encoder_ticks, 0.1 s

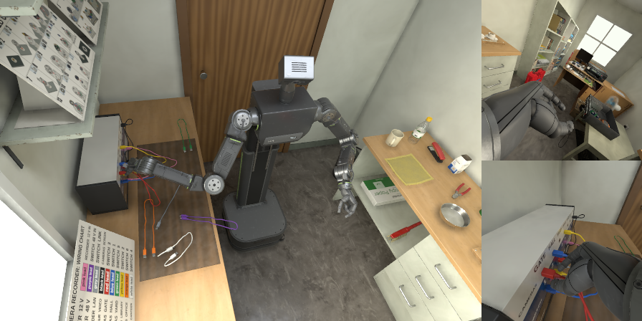R joints 42 26 92 94 -72 -67 87, 60 -752 202, -2 -63 -78, -100 7 -3, 9, tips 12 25 105, 13 56 106, 5 38 60, -8 34 53, -18 33 48. L joints -1 47 -21 128 3 -43 125, 501 180 202, 56 -74 -37, -76 -64 11, 13, tips 13 -21 104, 13 -57 105, 5 -36 63, -8 -34 55, -18 -33 50. Torso joints 809. Base. Camera 970 -521 1282, -61 23 -76, 26 96 8
2530,2344,3092,3115,1226,1289,3032,9,12,25,105,13,56,106,5,38,60,-8,34,53,-18,33,48,2035,2586,1804,3507,2078,1557,3474,13,13,-21,104,13,-57,105,5,-36,63,-8,-34,55,-18,-33,50,809,0,0,2048

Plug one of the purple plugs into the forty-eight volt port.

2543,2327,3080,3161,1226,1276,3004,14,13,21,104,13,57,105,5,37,62,-8,34,55,-18,33,49,2035,2586,1804,3507,2078,1558,3474,13,13,-21,104,13,-57,105,5,-37,62,-8,-34,55,-18,-33,49,809,0,0,2048
